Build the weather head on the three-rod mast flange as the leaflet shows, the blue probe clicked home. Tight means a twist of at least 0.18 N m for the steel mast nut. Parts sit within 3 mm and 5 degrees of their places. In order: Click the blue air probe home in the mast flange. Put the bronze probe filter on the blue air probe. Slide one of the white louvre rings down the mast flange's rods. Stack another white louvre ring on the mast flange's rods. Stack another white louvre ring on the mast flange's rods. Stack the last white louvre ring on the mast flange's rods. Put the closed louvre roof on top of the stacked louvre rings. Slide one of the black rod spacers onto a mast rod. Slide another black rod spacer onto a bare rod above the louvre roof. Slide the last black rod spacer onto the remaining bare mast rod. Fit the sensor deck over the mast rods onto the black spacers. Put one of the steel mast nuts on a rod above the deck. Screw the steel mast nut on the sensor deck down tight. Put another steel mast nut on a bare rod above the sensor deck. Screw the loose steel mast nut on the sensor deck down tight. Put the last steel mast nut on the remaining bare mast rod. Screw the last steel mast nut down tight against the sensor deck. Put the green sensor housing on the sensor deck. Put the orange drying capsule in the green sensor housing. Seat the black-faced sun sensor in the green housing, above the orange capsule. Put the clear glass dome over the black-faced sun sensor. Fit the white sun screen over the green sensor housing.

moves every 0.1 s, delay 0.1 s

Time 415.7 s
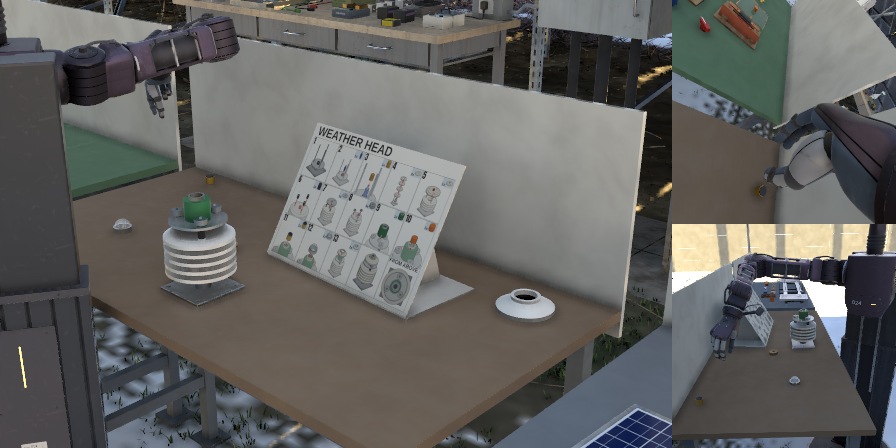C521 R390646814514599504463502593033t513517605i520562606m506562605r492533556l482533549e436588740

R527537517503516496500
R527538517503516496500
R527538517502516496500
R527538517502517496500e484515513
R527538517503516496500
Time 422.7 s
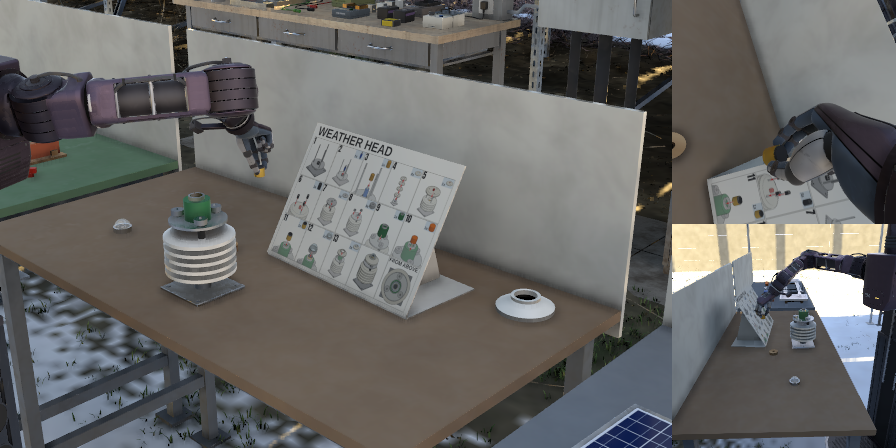C521 R460650711526597496524497597017t513525605i520554605m505555605r491536547l482535542e454589626

B478507436
B481506443
B483505451
B486504459
B489503467
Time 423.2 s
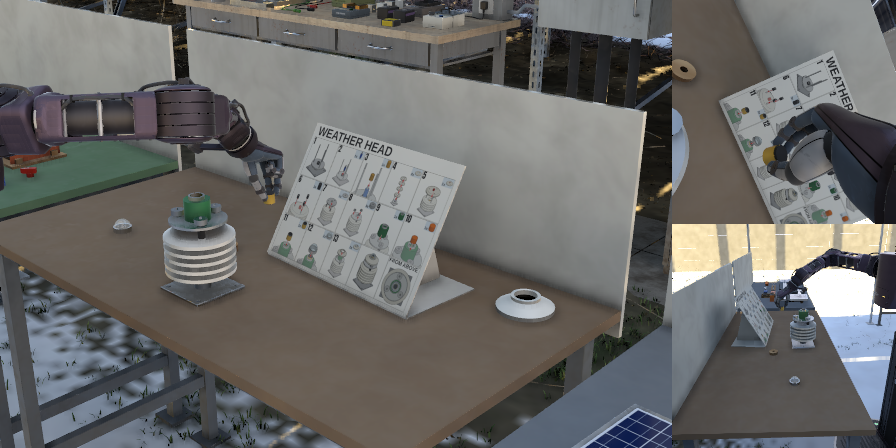C521 R467650670524597491546497589016t513525605i520554605m505555605r491536547l482535542e442589589

B492502475
B495502485
hold
hold
hold
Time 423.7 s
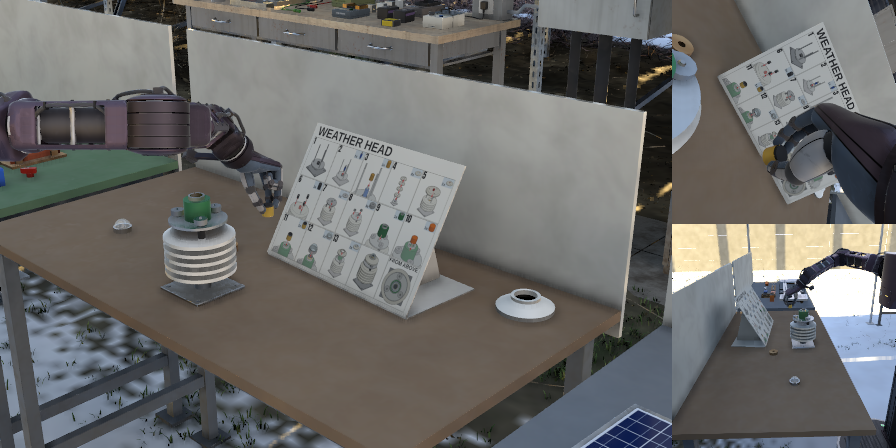C521 R467650656524597489553497585016t513525605i520554605m505555605r491536547l482535542e436589578

hold
hold
hold
hold
R497499501500499500500e500495499
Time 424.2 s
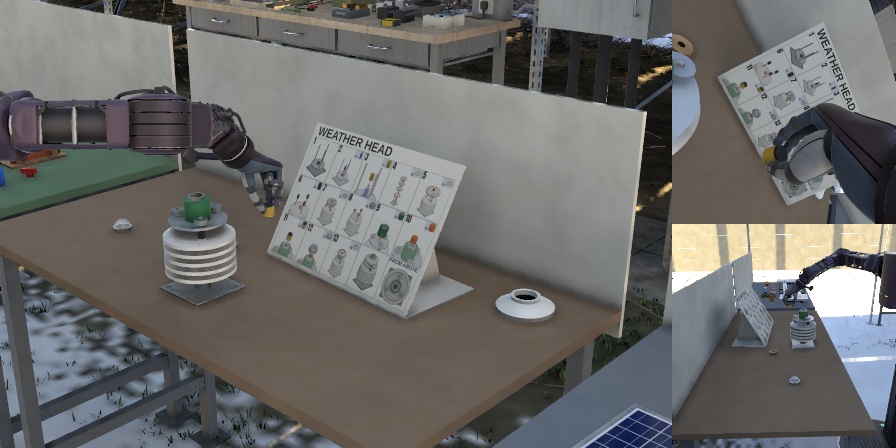C521 R467650657524597489553497585016t513525605i520554605m505555605r491536547l482535542e436589578

R486495504500494500500t502510498
R474491507500488501500
R465488509501484501500
R461486510501482501500
R459486511501481501500
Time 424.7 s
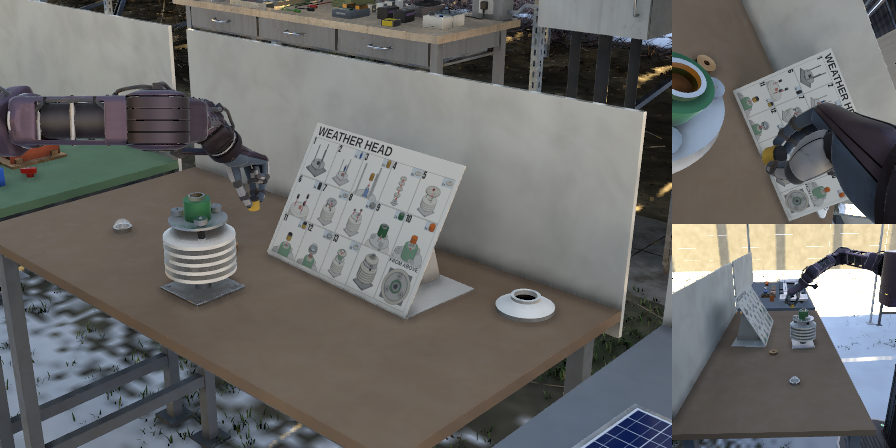C521 R460648659524597491543497590017t513525605i520554605m505554605r491536547l482535542e435587577

R460486512501481501500
R460487512501481501500
R461488511500482502500t500511497e500490504
R470496508500486502500
R480503506500491501500
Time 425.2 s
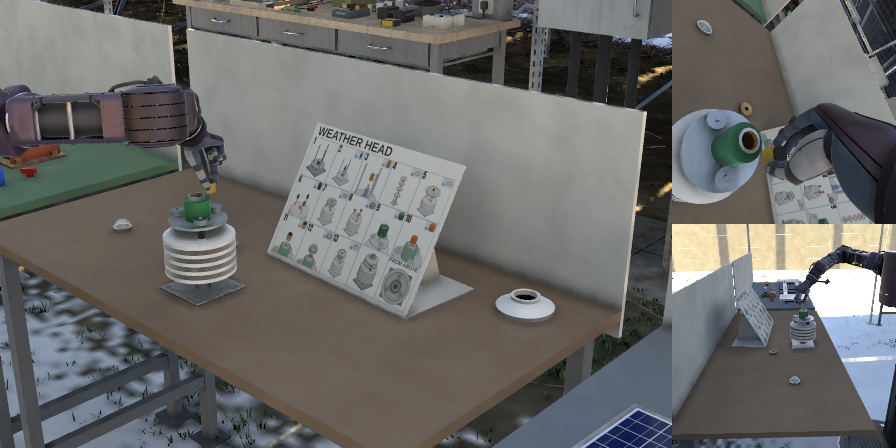C521 R437640665523597502507496600017t514525605i520554605m505554605r491536547l482535542e435585576

R490505503
R496502501
hold
hold
R499499501500499500500
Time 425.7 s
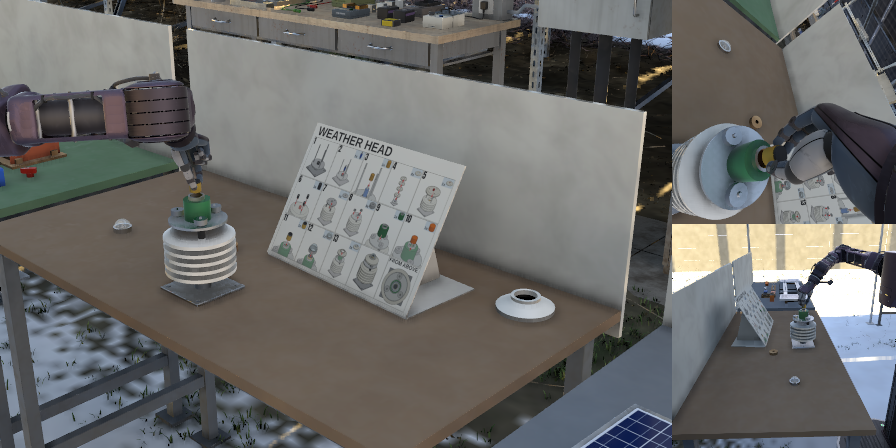C521 R432641667522597504499496600017t513525605i520554605m505554605r491536547l482535542e435584578

hold
R500501501
R500504501498501499500
R500505501497500499500
R499506501
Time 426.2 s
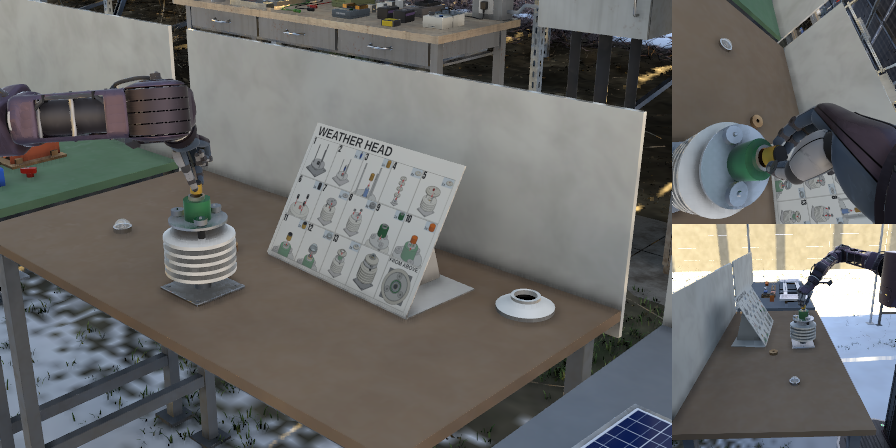C521 R433642667523597503498498600017t513525605i520554605m505554605r491536547l482535542e436584579

R498506501
R498507500
R499505500
hold
hold
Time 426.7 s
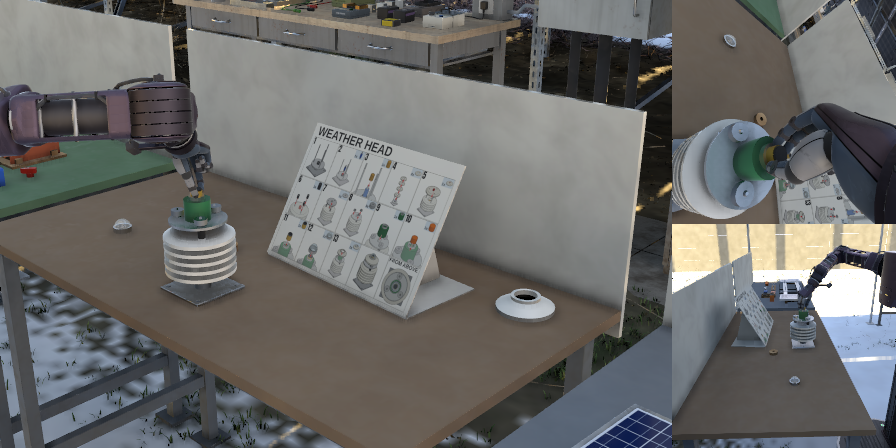C521 R433646667523597502498499600017t513525605i520554605m505554605r491536547l482535542e436585580

Rt499511497
hold
hold
R499500500
hold
hold
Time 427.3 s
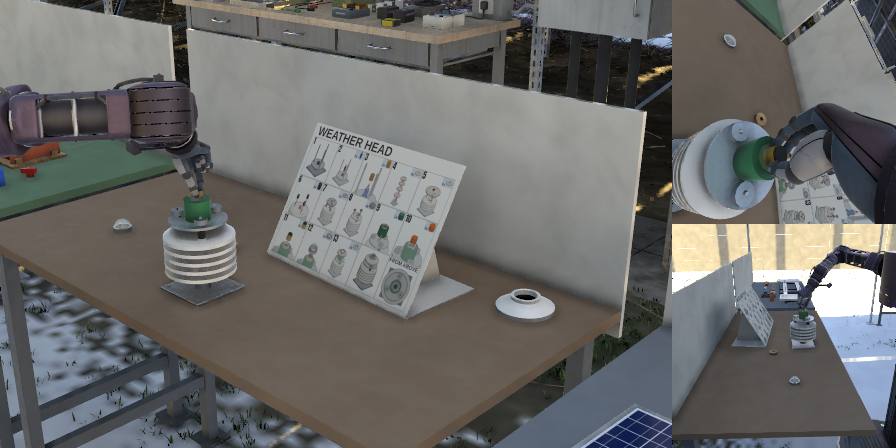C521 R433646667523597502498499600017t512525605i520554605m505554605r491536547l482535542e436585580

Rt500505499i499497500m500497499
Rt501500500i500499500m500499500
Rt500498500i500502500m500502500
Rt500496500i500505500m500504500
Rt500493500i500508500m500507500r500500501l500500501
Rt500494500i500508500r501498503l500499502
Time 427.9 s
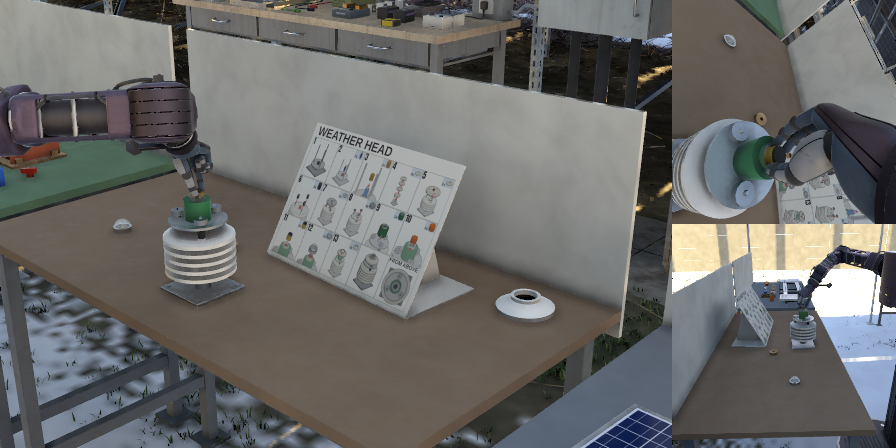C521 R433646667523597502498498600021t512523605i520556605m505556606r491536547l482535542e436585580

R498500500t500497500i500503500m500502500r500499505l501498505
Rt500500499i500499499r500499503l500499503
Ri500498500r500500502
Rr500500502l500500501
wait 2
R499495501r500500502l500500501
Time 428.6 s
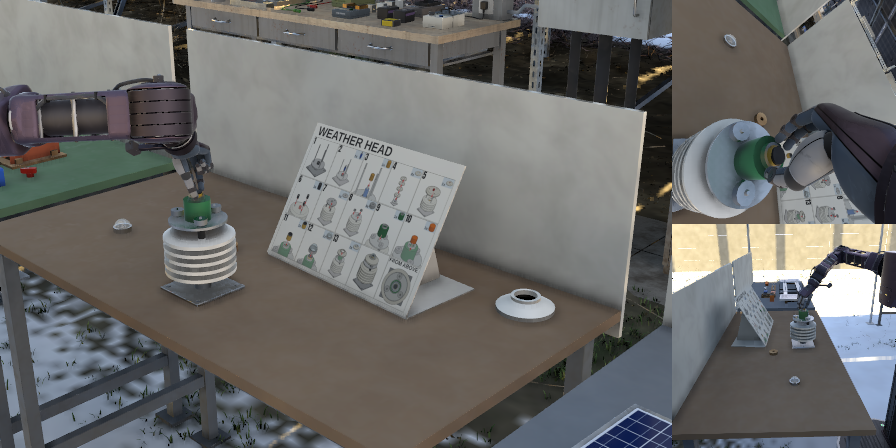C521 R433646667523597502498499600030t512518604i520561605m505560606r492534553l482533547e436585580

R499488501l500500501
R499487500r500500502l500500501
Rl501500501
Rl501500501
Rl501500501
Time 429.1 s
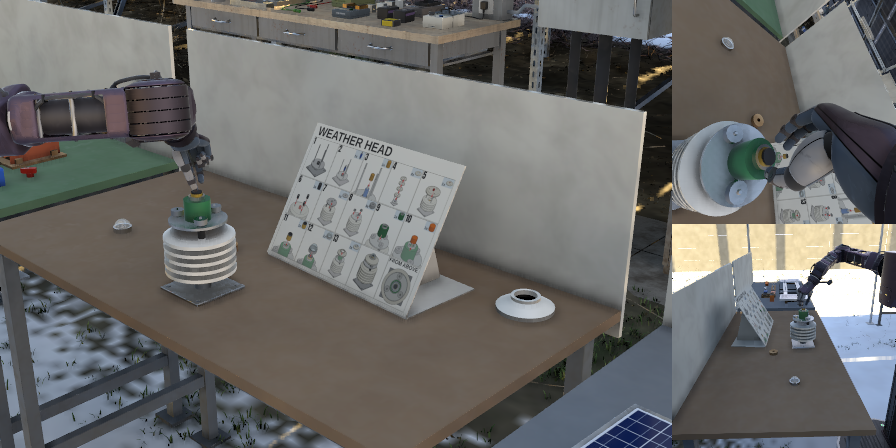C521 R433642667523597502498498600030t512518604i520561606m505560606r492534555l482533548e436584579

Rl500500501
R495498506t500489500i500511500m500511500l500500501
R488496515500500501500
R481501526500500502500
R475512536500500503500
R471520542500500504500e507505553
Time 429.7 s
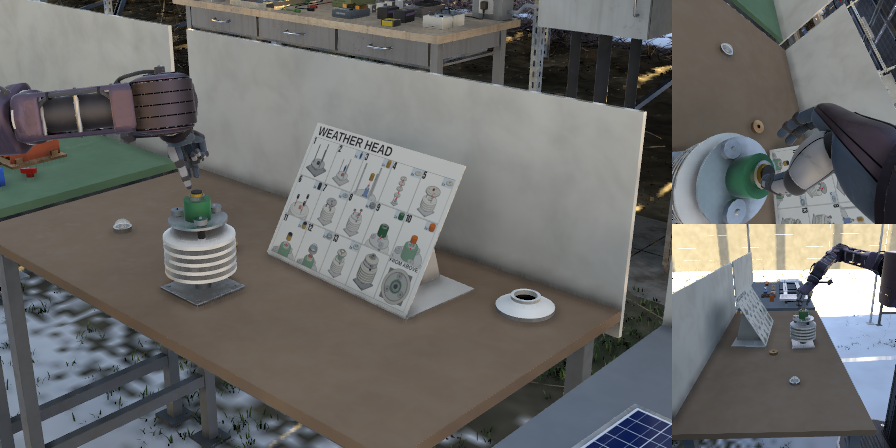C521 R428641672522598502498498600049t512509604i520571606m505570606r492534555l482533550e437583586

R469523543501500504500e504508554
R470522542501500503500
R470522541501500503500
R469522541501500503500
R469522541501500503500
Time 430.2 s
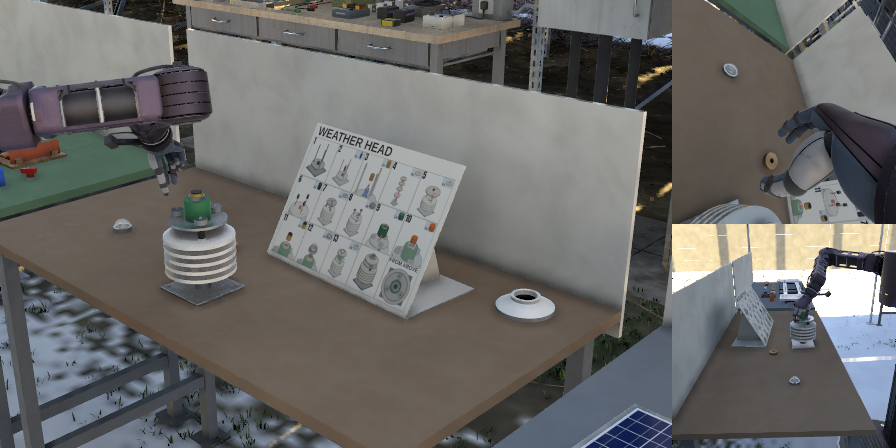C521 R413653695515599502498498600051t512507604i520572606m505571606r492534555l482533550e438588615

R470522542501500503500
R470522542501500503500e482519544
R470522541501500504500e479517542
R470522541501500504500e475519541
R470522542501500503500e472522538
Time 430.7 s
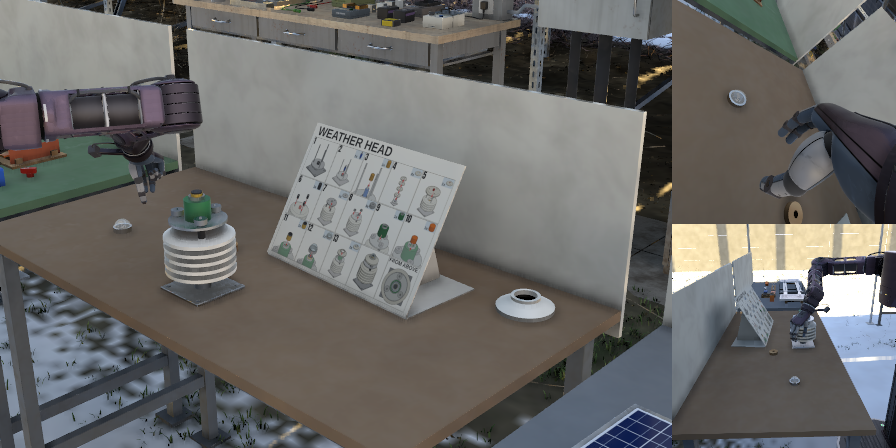C521 R397665717508600503498498600051t512507604i520572606m505571606r492534555l482533550e429599639

R470522542501500503500e468521537
R470523542501500503500
R471522542501500503500
R474522537501500502500e461529525
R481522528501500501500e466533515
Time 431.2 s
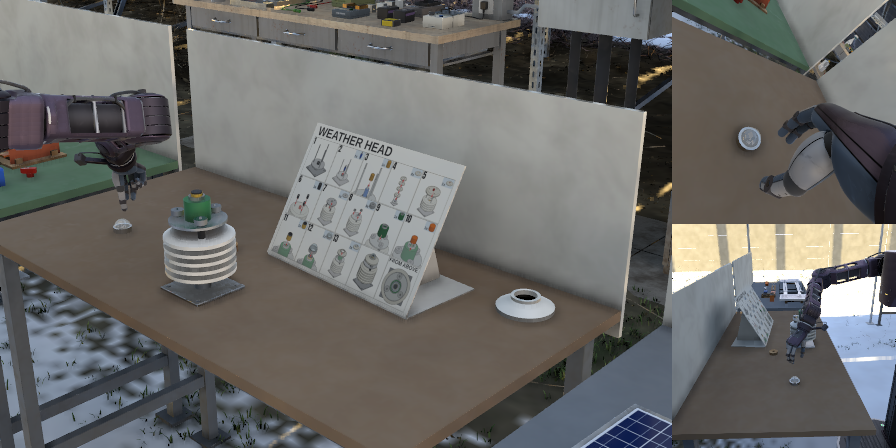C521 R382676736502600503498497600051t512507604i520572606m505571606r492534555l482533550e411610659

R489519516501500501500e476528507
R496509506
R500502501
hold
hold
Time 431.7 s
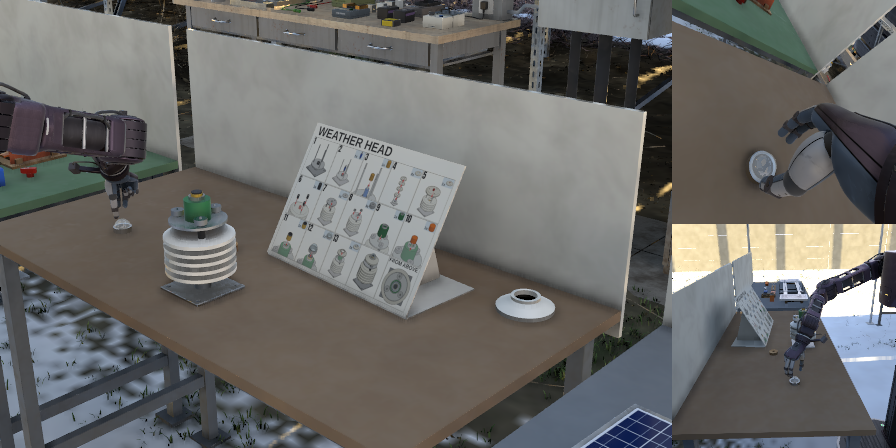C521 R375684747500600503498497600051t512507604i520572606m505571606r492534555l482533550e400620663

hold
hold
R500500499
hold
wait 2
R500510500
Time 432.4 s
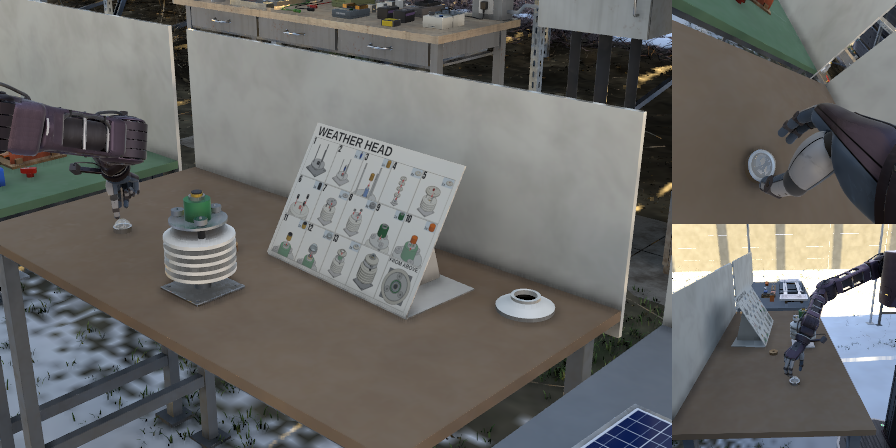C521 R375685747500600504498496600051t512507604i520572606m505571606r492534555l482533550e401620663

R501521500e490519497
R500524500e487524496
R499521500e487521497
R499512500e492512498
R499504499
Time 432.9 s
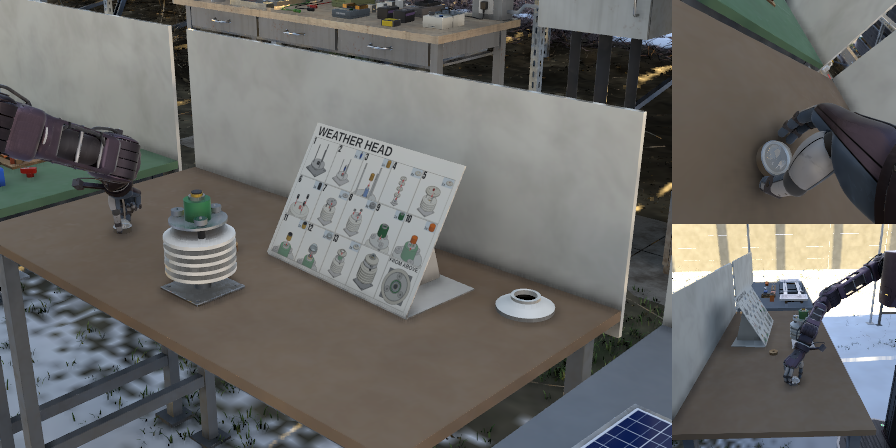C521 R375694747500600503498497600051t512507604i520572606m505571606r492534555l482533550e396628662

hold
hold
Rt500506501i499496500m500495500
Rt500506501
Rt500506500i500495500m500495500
Rt500504500i500495500m500494500
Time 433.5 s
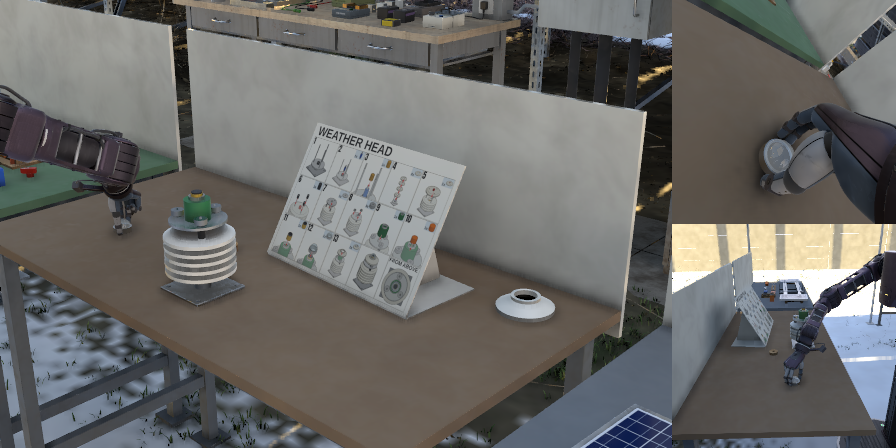C521 R375695747500600504498496600045t512511605i520569606m505568606r492534555l482533550e395629661

Rt500504500i500495500m500494500
Rt500504500i500495500m500494500
Rt500499500i500494500m500500499
Rt500502499i500499500m500498499
Rt500508498i500498499m500496498r500500499l500500499
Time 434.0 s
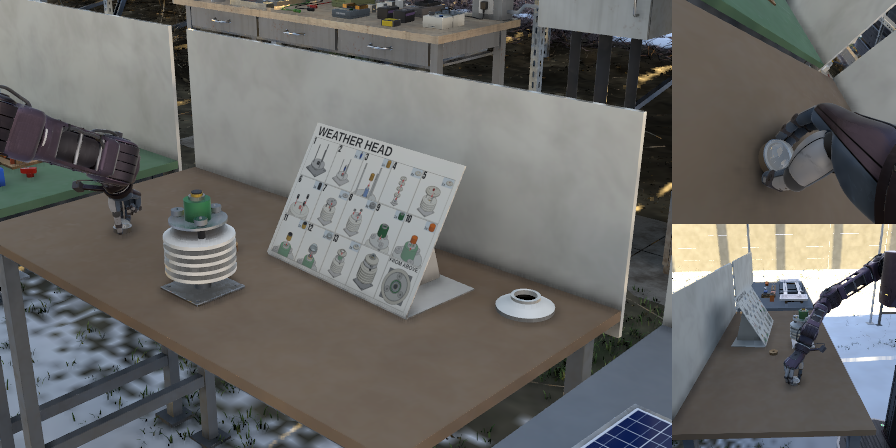C521 R375695747500600504498496600037t512513605i520563606m505563606r492534555l482533550e395629661

Rt501512498i500498499m500495499r500500497l500500498
R499499500t501508499l501500498
R499494500l501500498
R499488500i499497500r500500498l501500498
R500486499r500500498e506499497
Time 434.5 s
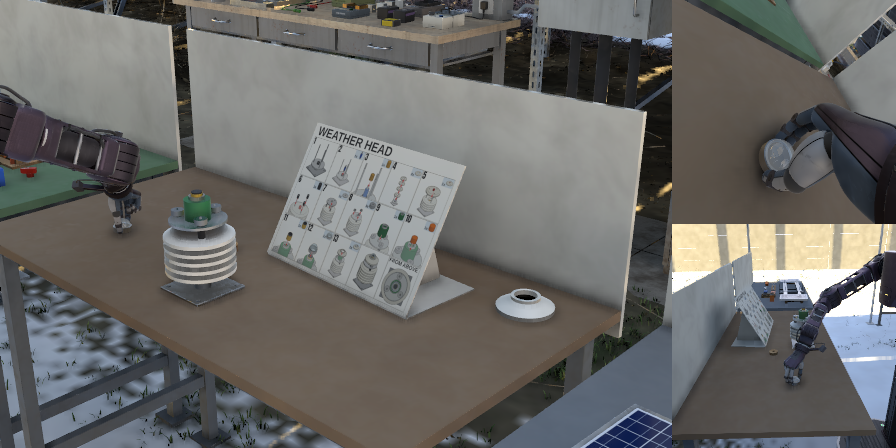C521 R375694747500600504498496600036t513514604i520563605m505563605r492534553l482533548e396629661

R499486499t500508499r500500498l500500498e504501497
R499491499r500500498
Rm500495499
Ri500496499r500501498l500501499
hold
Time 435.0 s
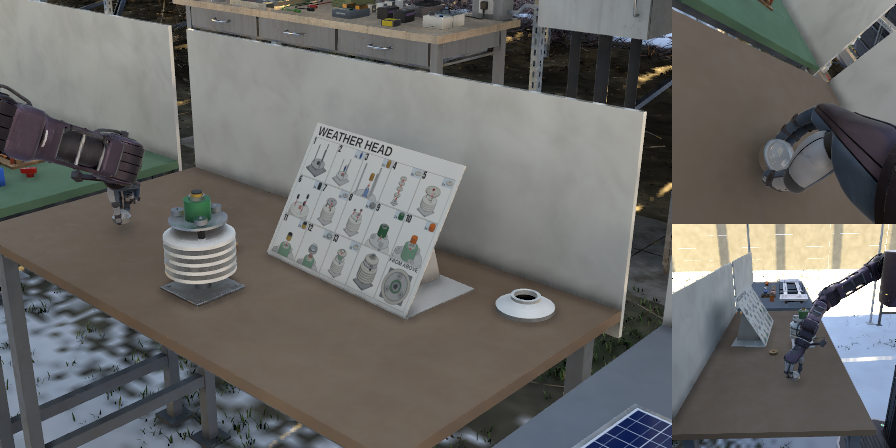C521 R375689747500600504498496600036t513514604i520563606m505563605r492534550l482533545e398628660

R500499499t500509499l500501499
R504494492500502500500r500501499l500501499
R510489484500503500500
R516484476500504500500t500510499m500494499r500501499l500501499
R521480470500506500500
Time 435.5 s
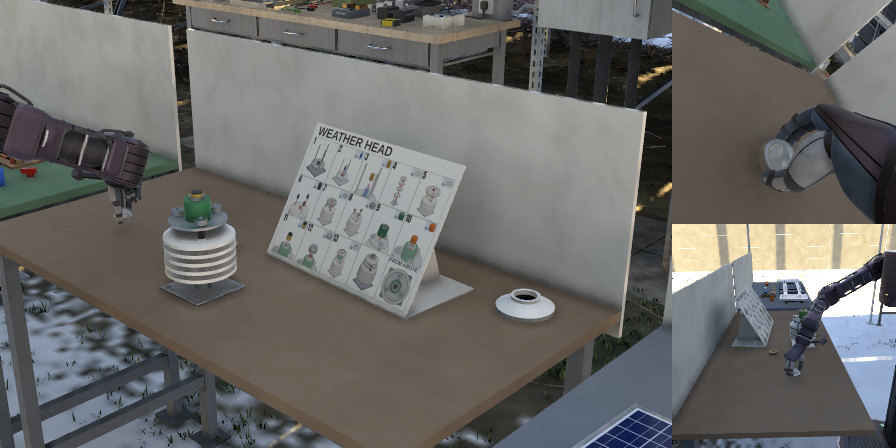C521 R378686744500600504500496600036t513514604i520563605m505563605r492535548l482535544e402628658

R524476464500507500500r499501499
R526474460500507500500m500494498e537489466
R528472459500507500500
R528473459499507500500
R528473459499508500500
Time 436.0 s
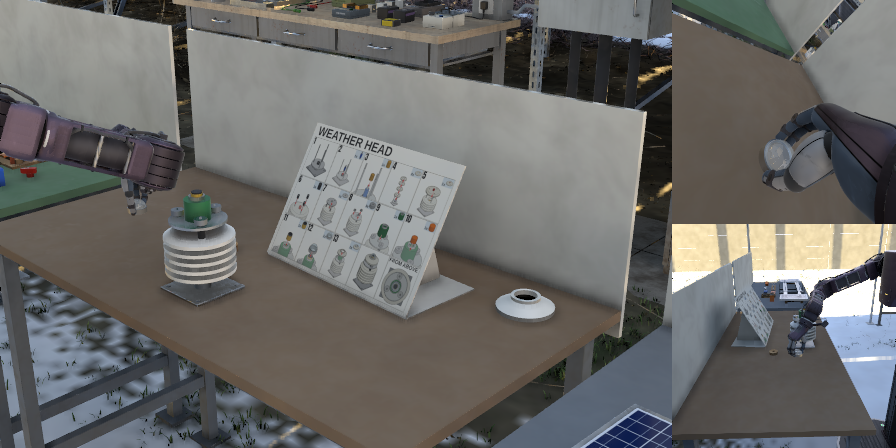C521 R391674725501600505512495599036t513514605i520562605m505563605r491536547l482535543e421624641

R527473459500508500500
R527473459500507500500e522482461
R527473460499507500500
R527473460499508500500
R527473459500508500500
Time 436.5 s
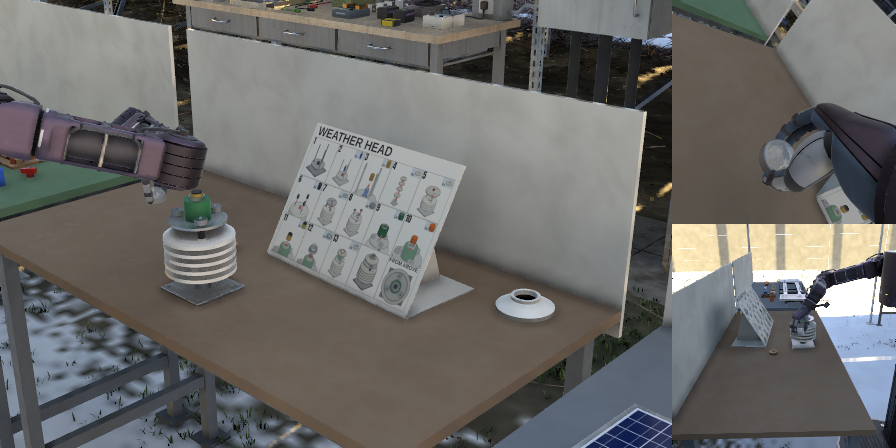C521 R407660703501600505526495596036t513514605i520562605m505563605r491536547l482535543e434616620

R527473459500507500500
R528472460499507500500
R528473460499508500500
R527474460499508500500e500477452
R527474461500508500500
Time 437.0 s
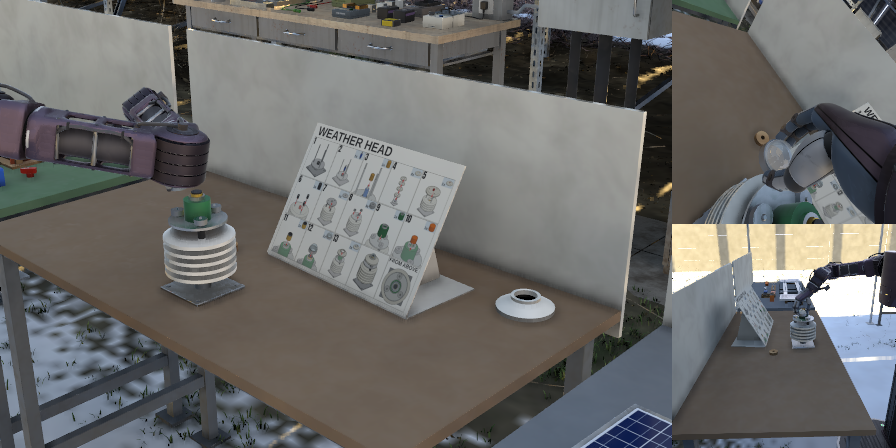C521 R422646682502600505540495592036t513514605i520562605m505563605r491536547l482535543e438607596

R524478464500507500500
R515497476
R506515491
R502516499
hold
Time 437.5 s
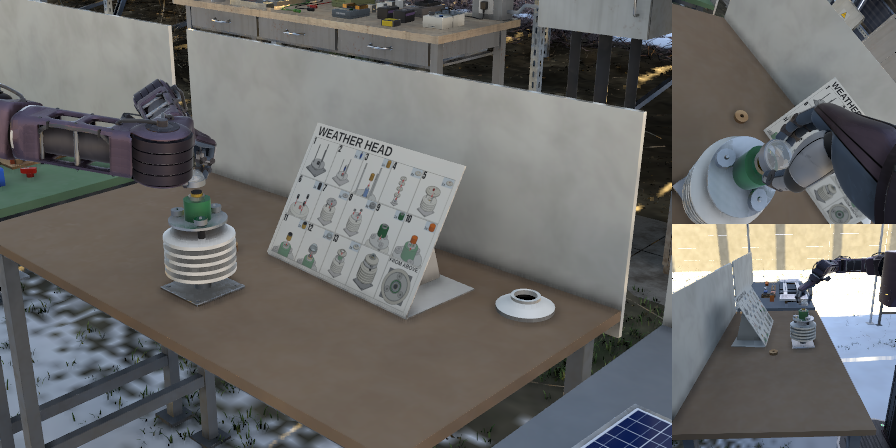C521 R432641667502600505548495588036t513514605i520562605m505563605r491536547l482535543e436601578

hold
R498500500
hold
R498504502498501499500
R498507503497501499500
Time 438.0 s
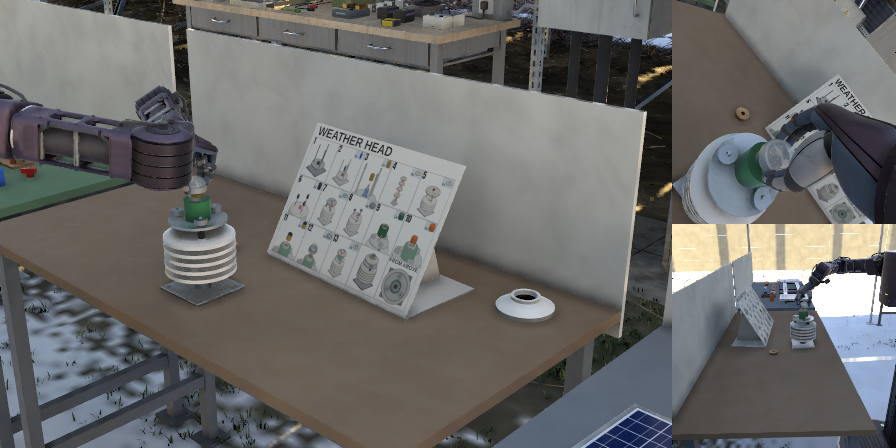C521 R433643667502600505548495588036t513514605i520562605m505563605r491536547l482535543e436602578

R499508502
R499507501499500500500
R499505500
R498504500
R499503501
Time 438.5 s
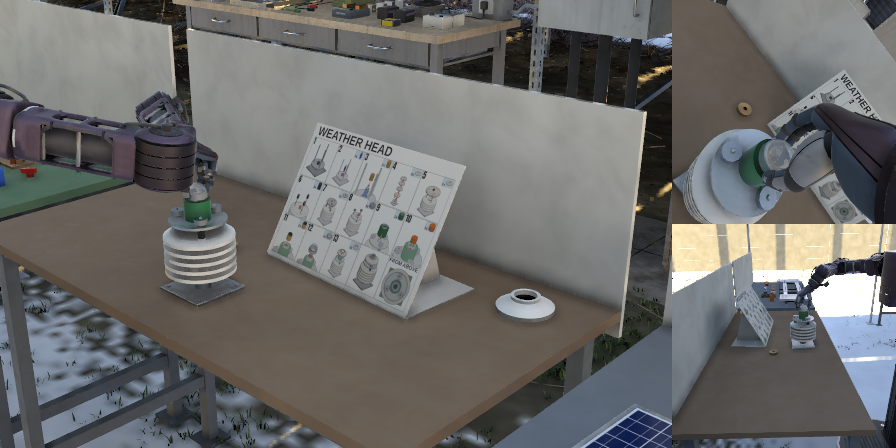C521 R433646667503600501548497587036t513514605i520562605m505563605r491536547l482535543e436603580

R499501501
hold
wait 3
R498500501
hold
hold
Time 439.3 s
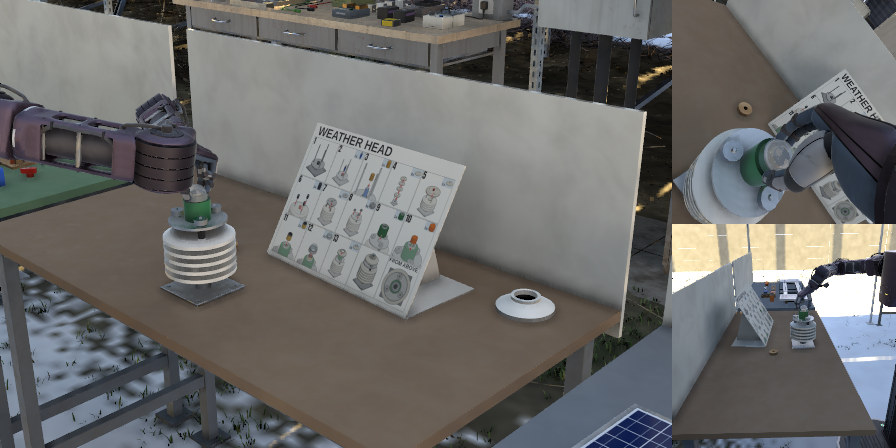C521 R433647667503600502548497587036t513514605i520562605m505563605r491536547l482535543e436604580

Rt502510499
hold
Rt501508499i499497500m500496499
Rt500503500i500499500m500499500
Rt499499500i500501500m500501500
Rt499497500i500503500m500503500
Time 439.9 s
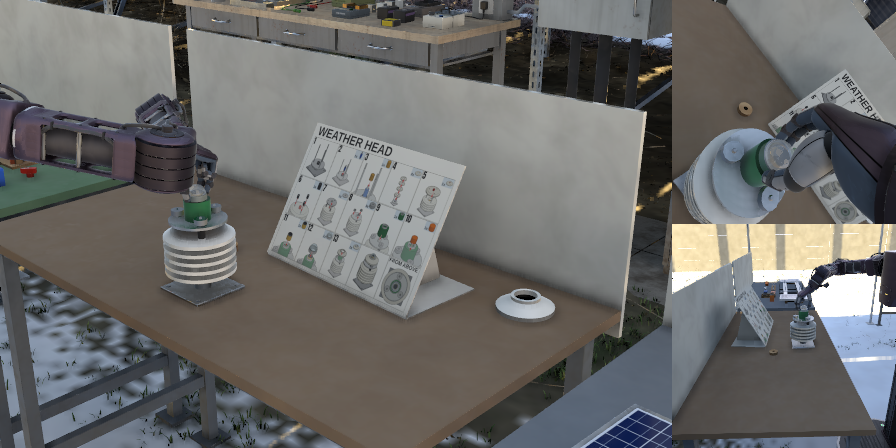C521 R432647667503600502548497587037t513514605i520563605m505563605r491536547l482535543e436604580

Rt500495500i500505500m500505500
Rt500495500i500506500m500507500r500499503l500499503
Rt500497500i500504500m500504500r500500503
Rr500498505l501498504
Rr500500503l500500502
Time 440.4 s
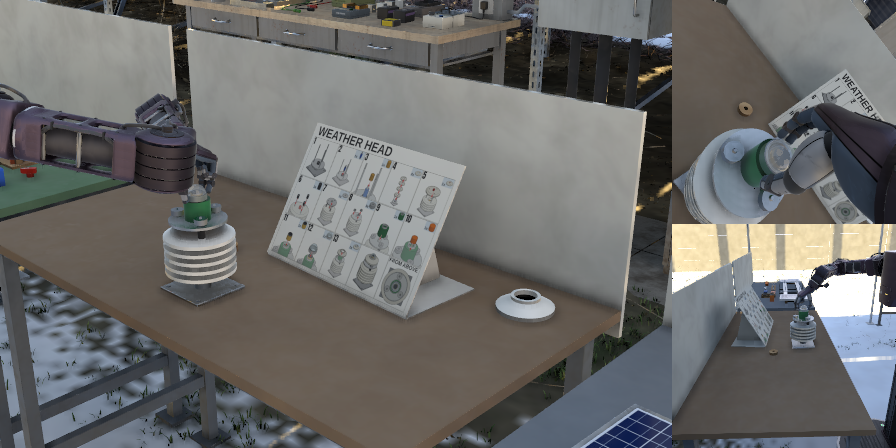C521 R432647668503600502548497587048t512509605i520569605m505570605r491536550l481534546e436604580

Rr501498504l500500502
R499498500l500500501
R499492500t500501500r500499503l500500501
R499486501l501499502
R499481501
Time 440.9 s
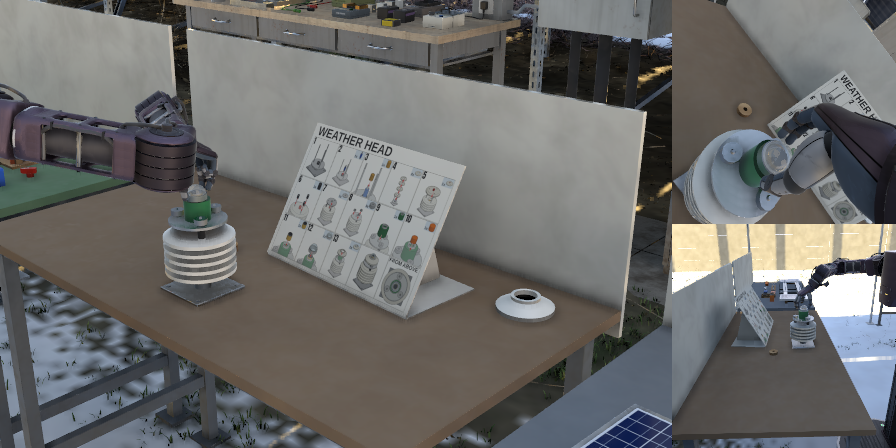C521 R432645667503600502548497587048t512509605i520569605m505570605r492534555l481534548e436603580

R498479501
R498486500
R499495500
hold
hold
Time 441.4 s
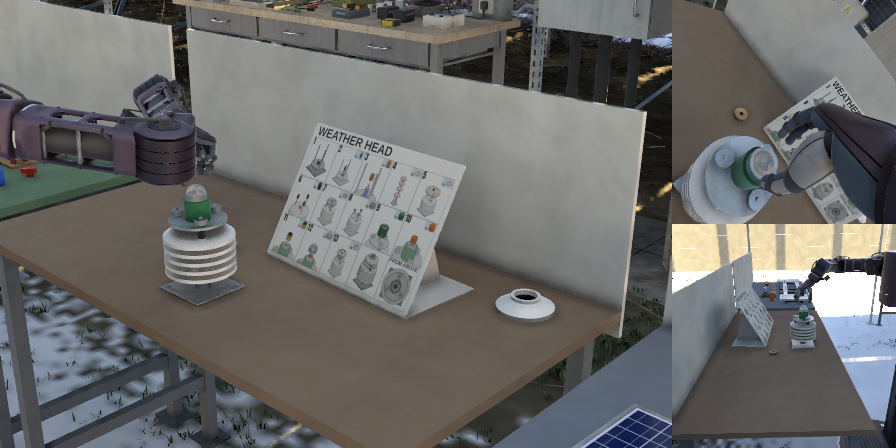C521 R432638667503600502548497587048t512509605i520569605m505570605r491534556l482533550e437601581

R510500499
R523500497
R535500495
R541499494501500500500
R542499494
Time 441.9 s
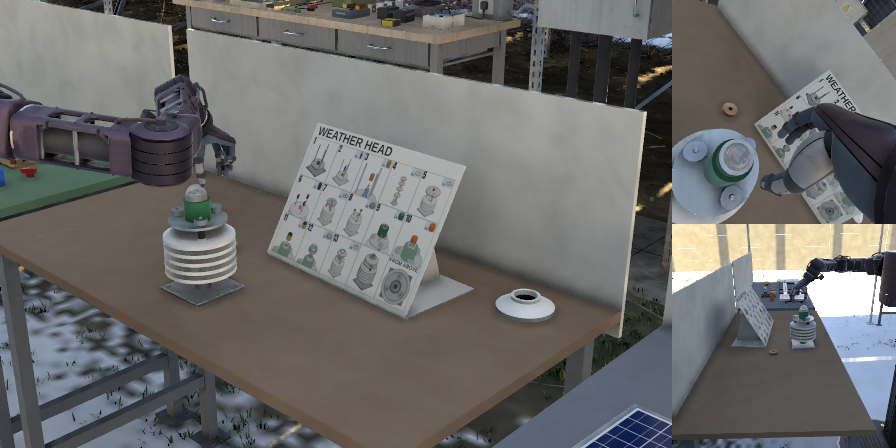C521 R444639666503600502548497587048t512509605i520569605m505570605r491534556l482533550e436600578

R539500495501501501500
R530500496
R519499497e500497499
R509499499e500496499
hold
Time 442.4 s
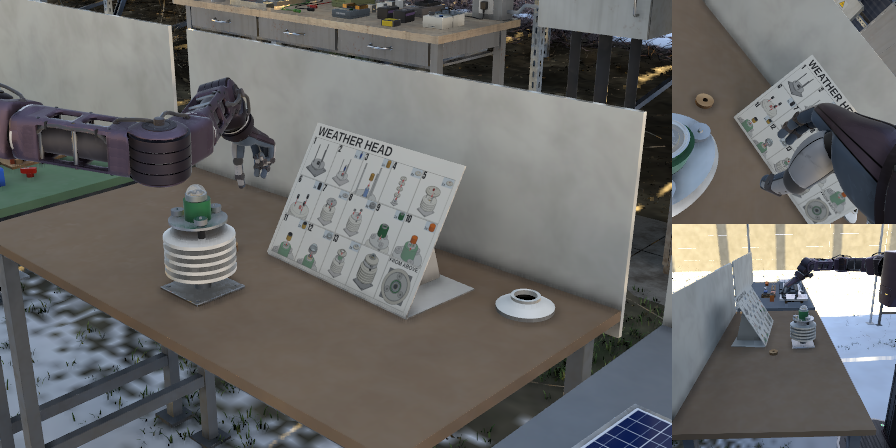C521 R460638664501600503549497587048t512509605i520569605m505570605r491534556l482533550e435600576

hold
hold
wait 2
B502496500
B505489500
B509482500
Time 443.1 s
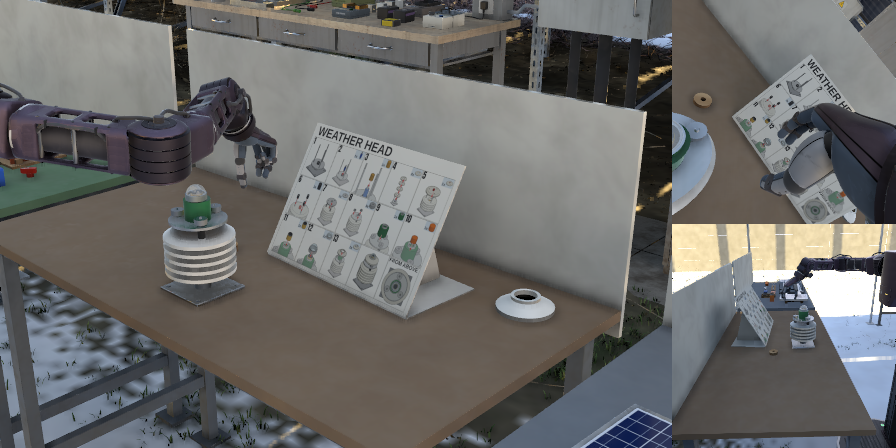C521 R461638664502600503549497587048t512509605i520569605m505570605r491534556l482533550e436599576

B513474500
B516467500
B519461500
R500500500 B521456500
B524452500
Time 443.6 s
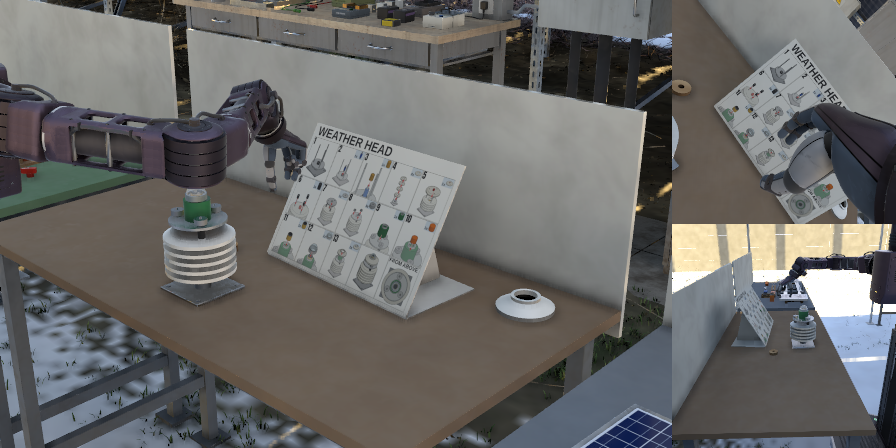C521 R477638658502600503549497587048t512509605i520569605m505570605r491534556l482533550e452599571

B526448500
B527444499
B528442499
B529441500
B529441500
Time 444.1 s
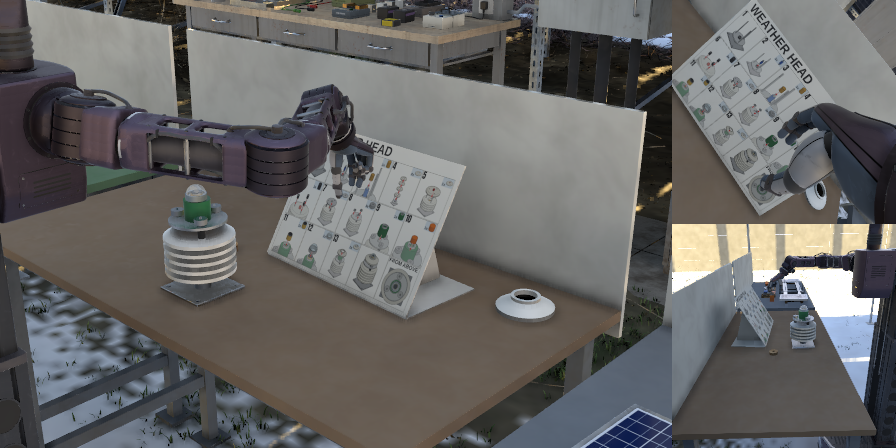C521 R508639648502600503549497587048t512509605i520569605m505570605r491534556l482533550e483599561

B528442500
B528443500
B526446500
B524450500
B522455500
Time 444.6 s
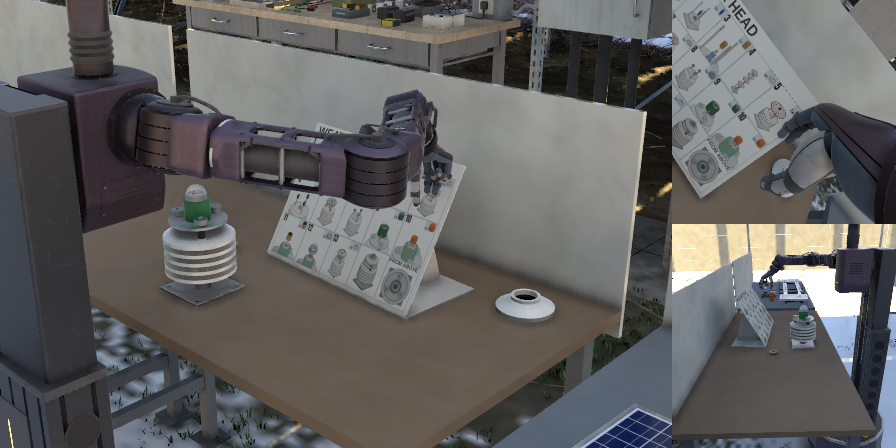C521 R542639637502600503549497587048t512509605i520569605m505570605r491534556l482533550e516599550

B520460500
B517466500
B513473500
B509480499
B506487499
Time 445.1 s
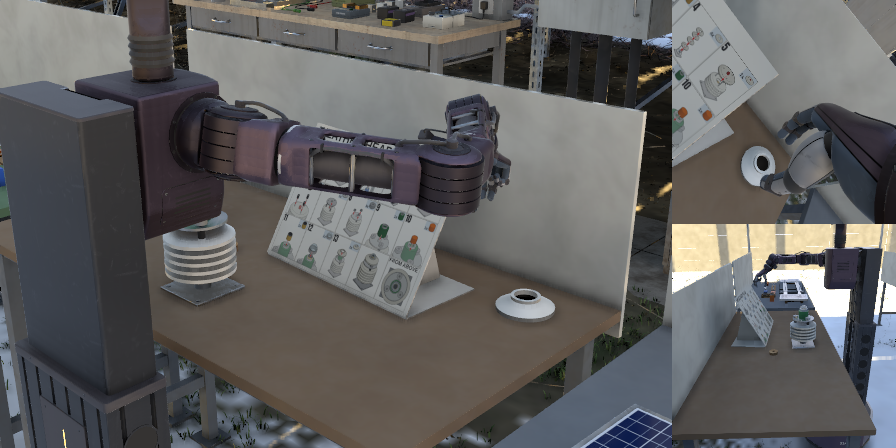C521 R564639630501600503549497587048t512509605i520569605m505570605r491534556l482533550e538599543

hold
hold
hold
hold
hold
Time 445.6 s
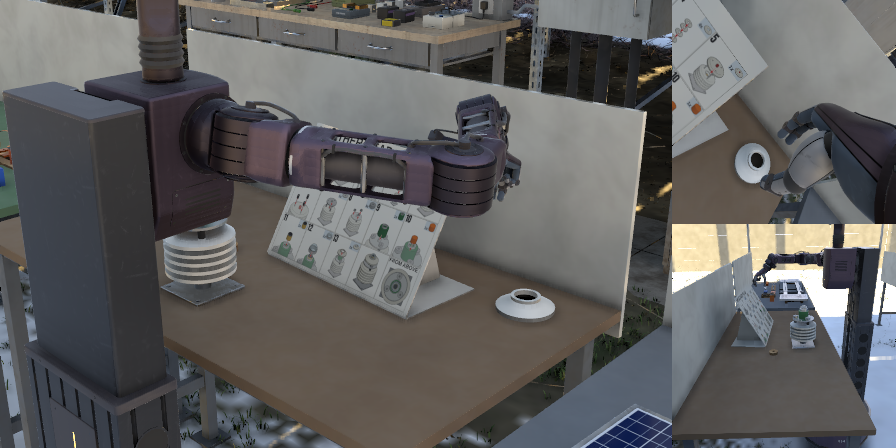C521 R567638629502600503549497587048t512509605i520569605m505570605r491534556l482533550e541599542

hold
hold
hold
R504511505t500495500i500506500m500505500
R512524509t500490500i500510500m500510500
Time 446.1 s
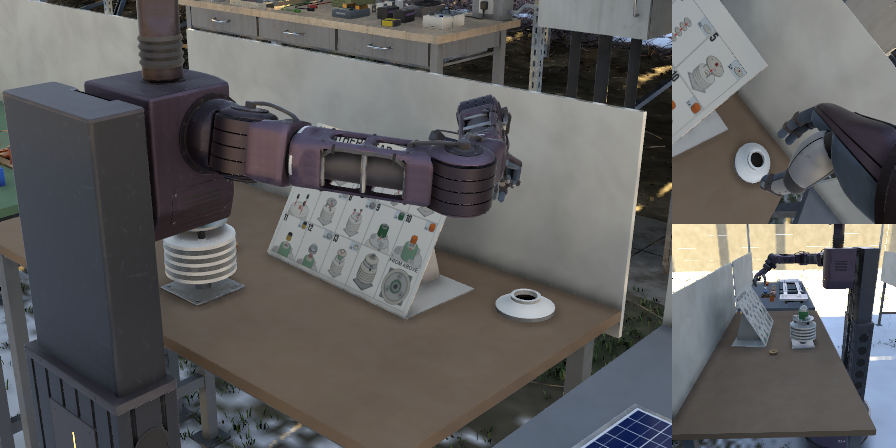C521 R567639629502600503549497587048t512509605i520569605m505570605r491534556l482533550e541599541

R518535513
R522542516
R523546517i500502500
R523546517500499499500
R523546517
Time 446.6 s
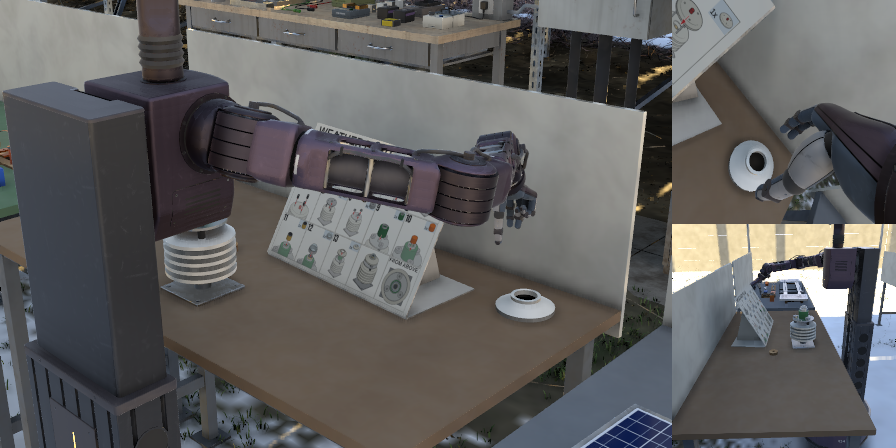C521 R577657635501600503549497587067t512499605i520579605m505579605r491534556l482533550e543607551

R522544517
R518540513
R512533509
R505519504
hold
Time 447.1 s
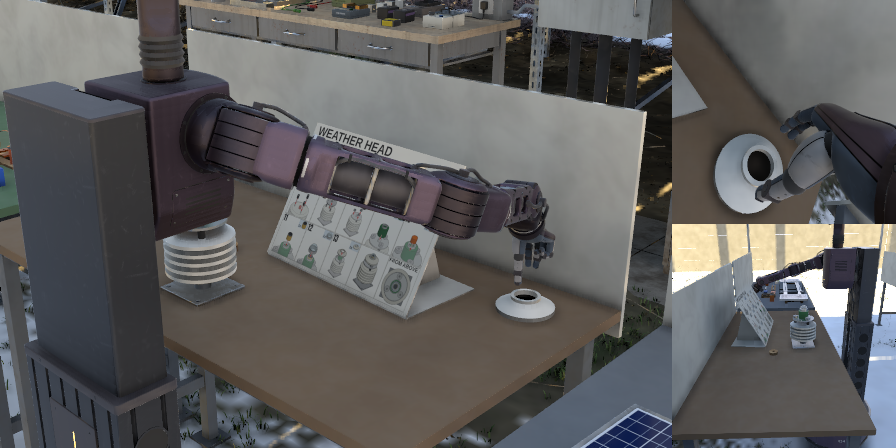C521 R587678642501600502548497587068t512499605i520580605m505580605r491534556l482533550e542618567

hold
hold
hold
hold
hold
R498498501e501496500
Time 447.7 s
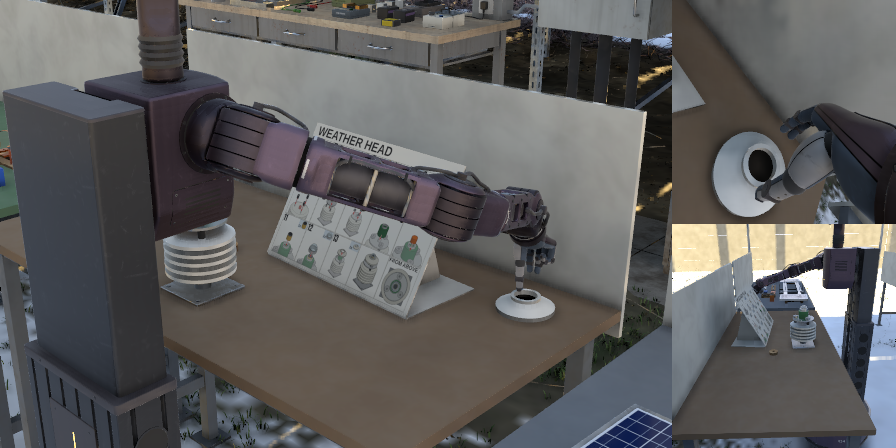C521 R588681643502600503549497587068t512499605i520580605m505580605r491534556l482533550e541619568

hold
hold
hold
R499509499
R500519499501500500500
